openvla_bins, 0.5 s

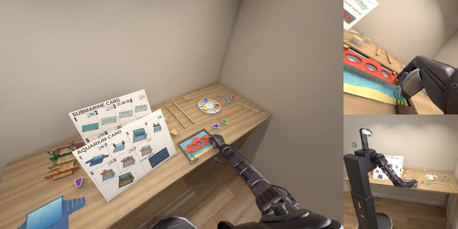R 244 164 811, -24 18 95, -19 -97 13, 0, tips 18 37 67, 14 46 106, 5 37 62, -8 33 56, -19 33 51. Base. Camera 724, 0 -70 -71

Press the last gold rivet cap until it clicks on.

128 133 130 128 128 128 0 128 128 128 129 123 126 128 128 128 128 128 128 128 128 128 128 128 128
